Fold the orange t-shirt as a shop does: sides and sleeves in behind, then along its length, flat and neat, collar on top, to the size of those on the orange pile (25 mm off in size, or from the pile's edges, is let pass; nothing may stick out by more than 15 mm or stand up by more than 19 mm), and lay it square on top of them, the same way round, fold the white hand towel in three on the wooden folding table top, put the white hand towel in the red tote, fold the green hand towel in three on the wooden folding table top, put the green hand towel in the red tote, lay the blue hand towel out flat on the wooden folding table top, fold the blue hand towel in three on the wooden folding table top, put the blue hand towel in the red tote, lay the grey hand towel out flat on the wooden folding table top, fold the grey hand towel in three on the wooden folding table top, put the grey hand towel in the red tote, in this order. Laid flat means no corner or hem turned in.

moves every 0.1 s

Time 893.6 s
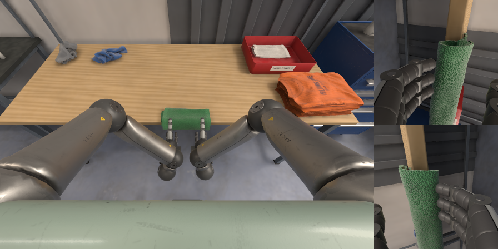C558 R520676349501531595500595469080t500412639i523509646m500509647r477510647e558589312 L480676349501531595500405531079t500588639i523491646m500491646r477491647e442589313 E500557

Re512508503 Le488509503
R500498499t500501500e514511503 Le485511502
Rt500501501e516513502 Le483513502
Rt500500501e516514502 L500498499e483514502
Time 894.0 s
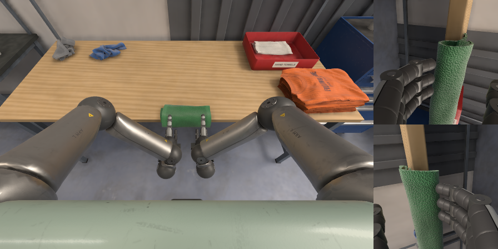C558 R520668349501531595500595469079t500413639i523509646m500509647r477510647e565587313 L480669349500532595500405532079t500588639i523491646m500491646r477491647e435587314 E500557

Rt500499500e516515501 Le483515501
Rt500501500e516515500 Le484515500
Re515515500 Le485514500
Rt500501500e513513500 Le487513500
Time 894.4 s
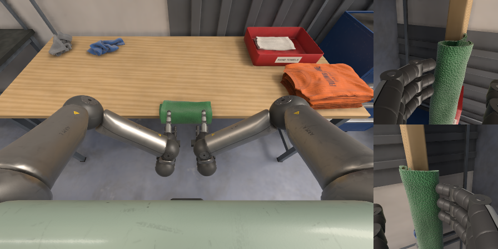C558 R520660349501531595500595469078t500414639i523509646m500509647r477510647e573585313 L480660349500532595500405532079t500588639i523491646m500491646r477491647e427585313 E500557

R500499499t500499499e510511500 Le490511500
R500500499t500500501e507508500 Le493509500
R500500499t500502501e504505501 L500500500e496506500
Rt500500501e501502501 Le500502501
